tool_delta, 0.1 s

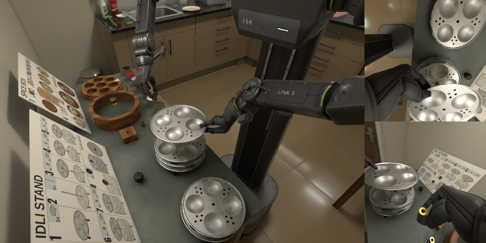R -121 448 654, 37 91 -18, -44 0 -90, 7, tips 12 25 104, 13 49 105, 5 38 53, -9 36 47, -18 35 43. L 58 458 483, -95 29 14, -30 -95 -12, 0, tips 11 -33 104, 18 -43 105, 5 -45 103, -8 -32 49, -18 -35 43. Base. Camera 632, -2 67 75, 100 2 0

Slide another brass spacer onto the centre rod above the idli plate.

R500500500500500500493t501513496i502488496m500500500r500500500l500500500 L500496501500500500500t506479491i499513493m499505497r500500500l501501501 B500500500
